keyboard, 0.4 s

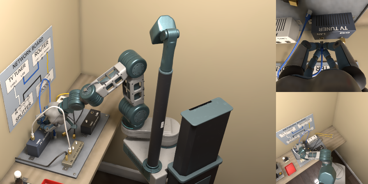R -356 1172 1263, -65 73 22, -72 -50 -48, 11, tips 0 -15 158, 16 0 158, 0 14 156, -15 0 156. Base. Camera 1312, 4 61 79, 100 -7 0

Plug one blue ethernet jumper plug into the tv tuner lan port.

> a1 f6 x11
